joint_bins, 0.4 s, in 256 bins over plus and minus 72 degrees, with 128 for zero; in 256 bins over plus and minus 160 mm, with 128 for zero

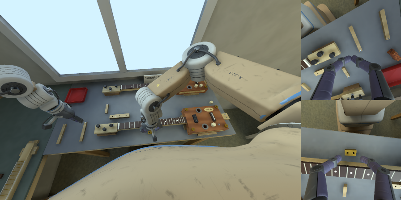R joints 80 -4 -117 103 -67 -15 111, 245 -61 53, 0 0 -100, 8 100 0, 48, tips 0 -33 146, 0 32 146. L joints 96 42 -116 104 -67 -1 29, 368 310 126, 0 0 -100, 52 85 0, 0, tips 0 8 145, 0 -5 146. Torso joints 648. Base. Head -14 57. Camera 84 -15 643, 52 -13 -84, -25 -97 0

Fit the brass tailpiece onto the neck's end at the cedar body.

128 129 128 128 128 128 128 97 128 128 128 128 128 128 128 128 128 128 128 128 128 0 128 128 128 128 128 128 128 128 128 128 128 128
